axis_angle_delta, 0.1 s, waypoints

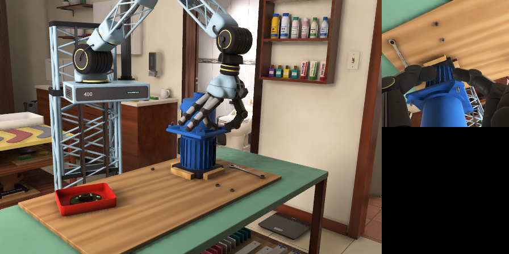R 796 202 1007, -11 -5 -99, -13 -99 7, 27, tips 0 -28 158, 30 124 157, 0 22 160, -30 124 157. Base. Camera 1687 -441 1240, -84 50 -21, 51 86 2

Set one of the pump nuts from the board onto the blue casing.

position: 1.0 0.3 -3.1; rotation: 0.10 -0.24 -0.97 0.2; gripper: 2.3; thumb: 0.0 0.3 0.0; index: 0.0 0.1 0.0; middle: 0.0 -0.1 0.0; ring: 0.0 0.1 0.0
base: 0.0 0.0 0.0
